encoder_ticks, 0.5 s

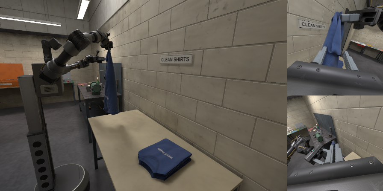R joints 140 38 -108 95 -18 24 -54, 579 -77 860, 45 84 -30, 88 -47 -1, 4. L joints 104 35 -77 118 -21 -20 -69, 549 -25 761, 50 -86 0, -86 -50 0, 54. Torso joints 938. Base. Camera 203 -1465 722, 48 85 -24, 87 -49 2
3645,2483,817,3128,1838,2321,1428,4,3230,2448,1174,3388,1805,1816,1267,54,938,0,0,2048

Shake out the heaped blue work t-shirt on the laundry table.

3645,2484,817,3128,1839,2321,1428,6,3231,2448,1175,3389,1803,1816,1269,25,938,0,0,2048
